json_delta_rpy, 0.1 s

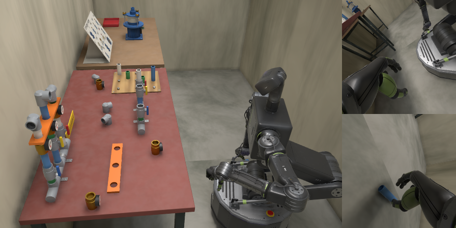R 31 -469 72, -38 -23 -89, 53 -85 -1, 40, tips 15 20 124, 24 75 125, 6 75 125, -10 40 66, -21 40 59. L 267 305 574, -1 0 -100, -30 95 0, 57, tips 15 -11 124, 24 -82 126, 6 -83 125, -10 -40 66, -21 -39 59. Base. Camera 366 1356 1702, 11 -81 -57, -99 -15 2

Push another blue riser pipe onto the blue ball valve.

{"right": {"position": {"x": -0.1, "y": 0.1, "z": -11.5}, "rotation": {"roll": 0.1, "pitch": 0.2, "yaw": 0.2}, "grip": 0.44}}
